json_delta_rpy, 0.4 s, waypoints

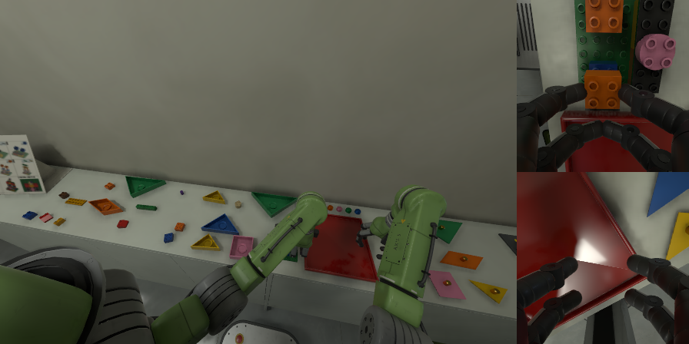R 439 -328 114, 0 0 -100, -53 -85 0, 44, tips 18 -30 146, 18 30 146, -18 29 146, -18 -29 146. L 410 -77 67, 0 0 -100, 100 1 0, 25, tips 19 20 146, 18 -21 146, -18 -5 141, -18 5 141. Base. Camera 113 14 722, 71 13 -70, 18 -98 0

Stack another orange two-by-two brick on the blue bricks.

{"right": {"position": {"x": 0.0, "y": -0.2, "z": -0.1}, "rotation": {"roll": -0.1, "pitch": 0.0, "yaw": 0.0}, "thumb": {"thumb_x": 0.0, "thumb_y": 0.1, "thumb_z": 0.0}, "index": {"index_x": 0.0, "index_y": -0.2, "index_z": 0.0}, "middle": {"middle_x": 0.0, "middle_y": -0.5, "middle_z": 0.0}, "ring": {"ring_x": 0.0, "ring_y": -0.3, "ring_z": 0.1}}, "left": {"position": {"x": 0.4, "y": 0.6, "z": -6.3}, "grip": 0.08, "thumb": {"thumb_x": -0.1, "thumb_y": -27.5, "thumb_z": -12.8}, "index": {"index_x": 1.0, "index_y": 40.0, "index_z": -22.0}, "middle": {"middle_x": 0.0, "middle_y": 21.4, "middle_z": -13.0}, "ring": {"ring_x": 0.0, "ring_y": -21.8, "ring_z": -12.9}}, "base": {"forward": 0.0, "left": 0.2, "turn_left": 0.0}}
